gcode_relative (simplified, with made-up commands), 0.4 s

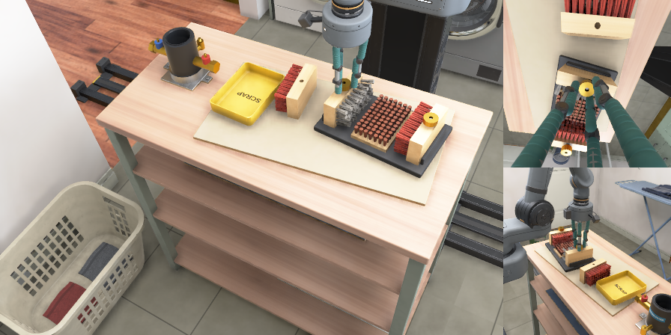R 429 23 115, 0 0 -100, -61 -79 0, 30. Base. Camera 1274 371 961, -49 -38 -78, -50 86 -10

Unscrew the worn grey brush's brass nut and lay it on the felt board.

G91 G1 X0.0 Y0.0 Z0.0 A0.0 B0.0 C-0.2 S45.4
